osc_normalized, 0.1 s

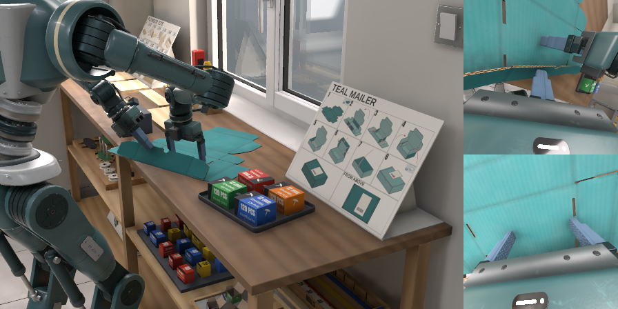R 461 -131 16, 15 0 -99, -1 -100 0, 110. L 393 -36 53, 25 -60 -76, -12 -80 59, 0. Base. Camera -820 -1225 669, 76 55 -36, 58 -81 -1

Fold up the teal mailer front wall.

[0.000, 0.000, 0.000, 0.000, 0.000, 0.000, -1.00, 0.048, -0.005, -0.032, 0.001, 0.027, -0.003, 0.99, 0.000, 0.000, 0.000]
